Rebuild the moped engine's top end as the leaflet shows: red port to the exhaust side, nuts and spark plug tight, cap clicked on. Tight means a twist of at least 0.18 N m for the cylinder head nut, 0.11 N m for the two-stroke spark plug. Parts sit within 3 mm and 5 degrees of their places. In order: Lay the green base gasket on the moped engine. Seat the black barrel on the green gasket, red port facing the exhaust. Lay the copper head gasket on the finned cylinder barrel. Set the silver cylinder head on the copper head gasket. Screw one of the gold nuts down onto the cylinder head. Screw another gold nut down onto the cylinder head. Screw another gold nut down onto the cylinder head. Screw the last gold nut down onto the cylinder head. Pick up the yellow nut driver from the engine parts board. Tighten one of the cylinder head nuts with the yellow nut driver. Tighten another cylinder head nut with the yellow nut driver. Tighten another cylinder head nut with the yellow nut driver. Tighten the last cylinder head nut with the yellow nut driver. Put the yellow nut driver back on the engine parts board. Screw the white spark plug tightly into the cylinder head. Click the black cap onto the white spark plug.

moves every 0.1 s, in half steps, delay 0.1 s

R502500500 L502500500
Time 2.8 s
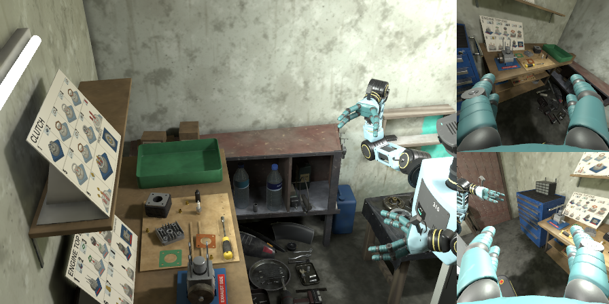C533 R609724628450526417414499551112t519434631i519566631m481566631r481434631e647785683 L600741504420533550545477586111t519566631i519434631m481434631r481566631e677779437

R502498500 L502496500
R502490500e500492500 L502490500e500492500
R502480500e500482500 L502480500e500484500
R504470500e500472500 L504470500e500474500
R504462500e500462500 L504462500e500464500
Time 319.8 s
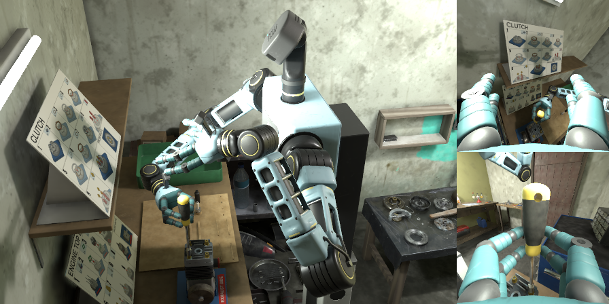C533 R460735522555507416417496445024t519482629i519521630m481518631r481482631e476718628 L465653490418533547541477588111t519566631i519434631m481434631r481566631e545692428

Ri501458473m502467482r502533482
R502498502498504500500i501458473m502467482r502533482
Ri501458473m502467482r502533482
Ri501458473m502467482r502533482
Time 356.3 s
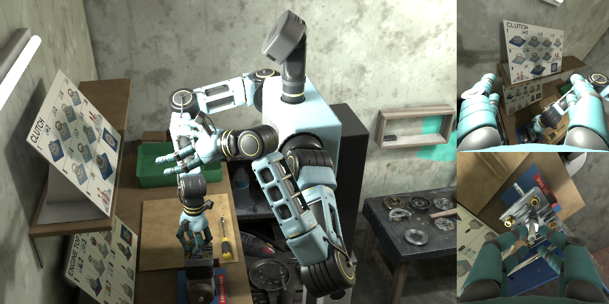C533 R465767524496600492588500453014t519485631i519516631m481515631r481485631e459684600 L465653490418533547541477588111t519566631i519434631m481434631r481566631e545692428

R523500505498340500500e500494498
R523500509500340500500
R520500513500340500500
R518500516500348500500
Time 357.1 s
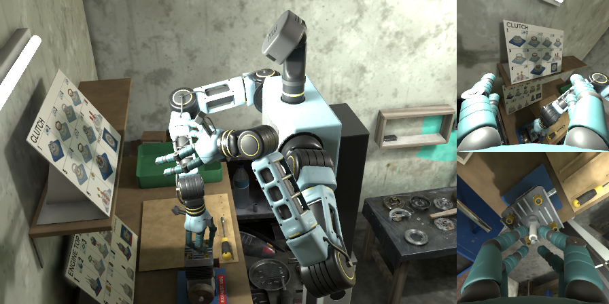C533 R471767526509600495547500588014t519485631i519516631m481515631r481485631e459683599 L465653490418533547541477588111t519566631i519434631m481434631r481566631e545692428

Rt500499500
hold
Rt500505500i500495500m500495500r500505500
hold
Rt500505500i500495500m500495500r500505500
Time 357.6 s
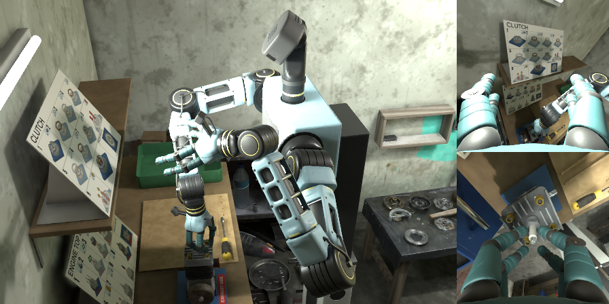C533 R471767526509599496544500590011t519487631i519514631m481513631r481487631e459683599 L465653490418533547541477588111t519566631i519434631m481434631r481566631e545692428

Rt499500500i500499500m500495500r500505500
Rm500495500r500505500
Rm500495500r500505500
Rt500504498i500495498m500497498r500503498
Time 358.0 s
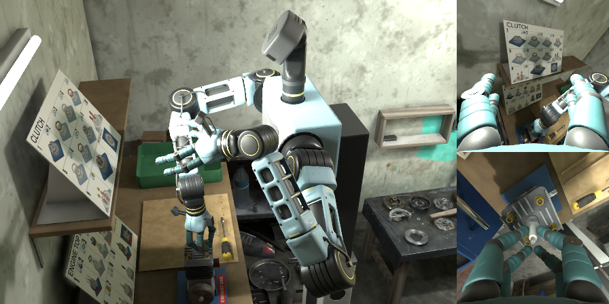C533 R471767526509599496544500590009t518488632i519513632m481508631r481492631e459683599 L465653490418533547541477588111t519566631i519434631m481434631r481566631e545692428

Rt500509497i500488495m500491495r500509495
Rt500513494i500481491m500484491r500516491
Rt500513494i500480490m500483490r500517490
R500498500500526500500m500484491e499492496
R495498495500570500500r500516491
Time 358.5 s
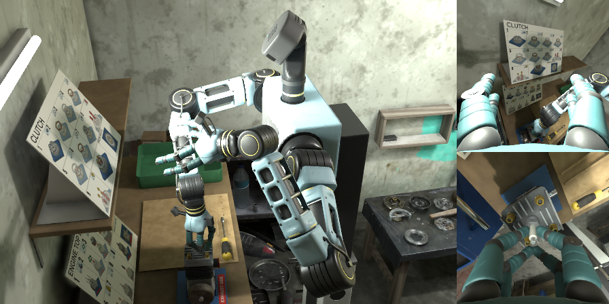C533 R471767526509599496545500589006t518489631i519512631m481506630r481495630e459683599 L465653490418533547541477588111t519566631i519434631m481434631r481566631e545692428

R491498491500612500500
R486498490500638500500
R483498494500648500500e500500500
R481498497500650500500
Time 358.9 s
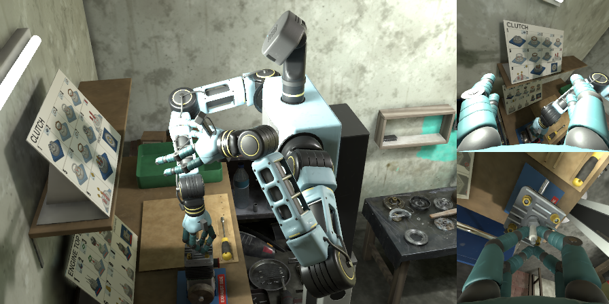C533 R469767524505600491587500549006t518489631i519512631m481506630r481495630e459683599 L465653490418533547541477588111t519566631i519434631m481434631r481566631e545692428

R482498501500652500500
R481498507500652500500
R483498511500652500500
R484498514500652500500e502510498
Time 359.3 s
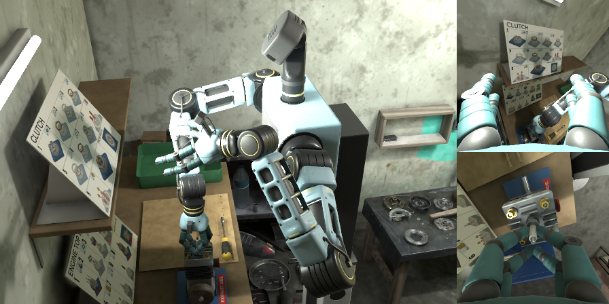C533 R465767524497600491594500467006t518489631i519512631m481506630r481495630e459684600 L465653490418533547541477588111t519566631i519434631m481434631r481566631e545692428

R488498518500652500500e502510498
R491498522500652500500e502512500
R495498523500650500500e504518497
R499498524500650500500e504518499
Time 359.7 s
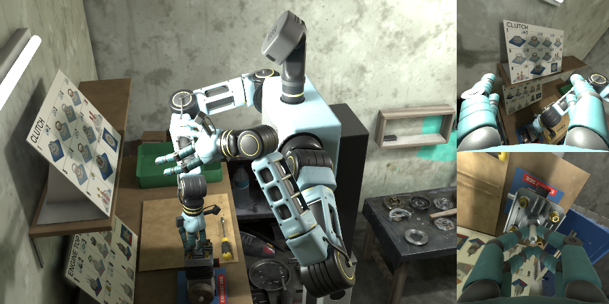C533 R462767526491600496538500407006t518489631i519511631m481506630r481495630e459685600 L465653490418533547541477588111t519566631i519434631m481434631r481566631e545692428

R505498523500652500500e504520499
R509498523500652500500e504522501
R513498520500652500500e506528501
R517498518500652500500e507528503
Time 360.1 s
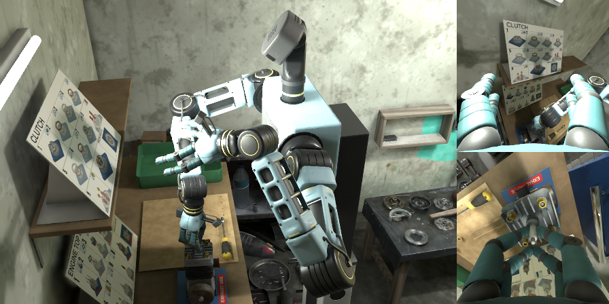C533 R463768531492600505446500416007t518489631i519511631m481506630r481495630e460690600 L465653490418533547541477588111t519566631i519434631m481434631r481566631e545692428

R520498515500652500500e507528503
R522498511500652500500e507528505
R523498507500650500500e508530503
R525498502500650500500e509530507
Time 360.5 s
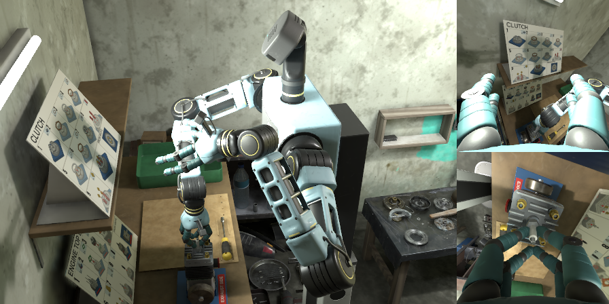C533 R466768533497599510403500474007t518489631i519512631m481506630r481495630e460693601 L465653490418533547541477588111t519566631i519434631m481434631r481566631e545692428

R524498499500650500500e509530507
R521498493500652500500e511532508
R521498489500652500500e511532508
R516498486500652500500e513534508
